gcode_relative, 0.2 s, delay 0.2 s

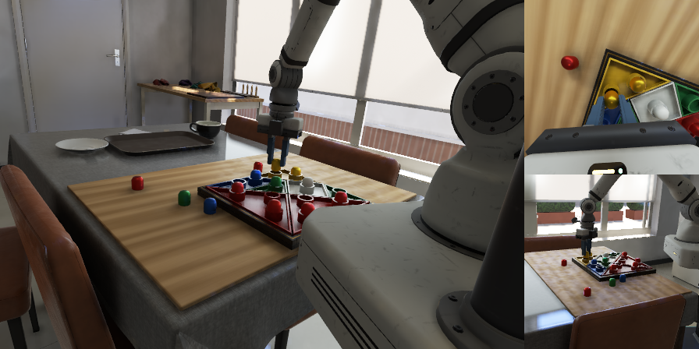R 600 63 76, 0 0 -100, -64 -76 0, 25. Camera -200 398 321, 89 -33 -32, -32 -94 9

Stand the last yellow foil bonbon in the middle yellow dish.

G91 G1 X0.1 Y0.0 Z-5.9 A0.0 B0.0 C0.0 S23.3
